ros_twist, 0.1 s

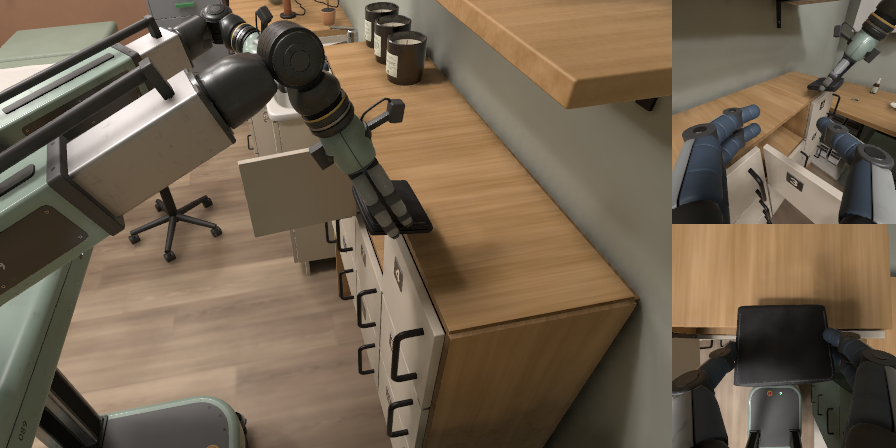R 658 -42 1171, 45 -3 -89, 5 -100 6, 95, tips 0 -58 146, 12 51 147, -12 58 147. L 596 268 1225, 63 -75 -22, -77 -64 -3, 63, tips 0 46 146, 12 -34 147, -12 -34 147. Camera 517 -519 1576, 11 73 -67, 98 -18 -4

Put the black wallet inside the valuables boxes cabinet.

right_twist: {linear: {x: -0.091, y: 0.199, z: -0.043}, angular: {x: -0.05, y: -0.04, z: 0.07}}
right_gripper: {position: 0.080}
right_thumb: {thumb_x: 0.000, thumb_y: 0.000, thumb_z: 0.000}
right_index: {index_x: 0.000, index_y: 0.000, index_z: 0.000}
right_middle: {middle_x: 0.000, middle_y: 0.000, middle_z: 0.000}
left_twist: {linear: {x: -0.026, y: 0.003, z: -0.035}, angular: {x: 0.52, y: 0.43, z: -0.13}}
left_gripper: {position: 0.044}
left_thumb: {thumb_x: 0.000, thumb_y: -0.028, thumb_z: 0.000}
left_index: {index_x: 0.000, index_y: 0.047, index_z: 0.000}
left_middle: {middle_x: 0.000, middle_y: 0.047, middle_z: 0.000}
